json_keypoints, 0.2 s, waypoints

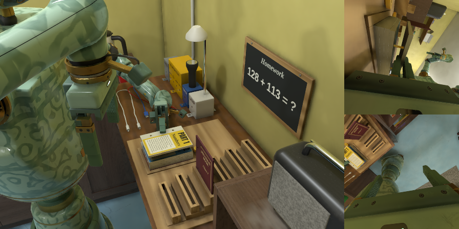R 322 -257 397, 0 0 -100, 0 -100 0, 110. L 355 176 71, 15 -99 0, 0 0 100, 8. Base. Camera 497 -683 738, -10 82 -56, 99 9 -5
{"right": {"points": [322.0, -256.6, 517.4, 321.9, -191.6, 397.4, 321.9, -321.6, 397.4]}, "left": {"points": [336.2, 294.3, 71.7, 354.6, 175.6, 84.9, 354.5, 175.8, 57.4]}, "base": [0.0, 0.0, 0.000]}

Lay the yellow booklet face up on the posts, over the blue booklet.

{"right": {"points": [322.2, -256.8, 517.3, 322.1, -191.8, 397.3, 322.1, -321.8, 397.3]}, "left": {"points": [336.4, 294.2, 72.6, 354.9, 175.5, 80.8, 354.7, 175.8, 60.8]}}
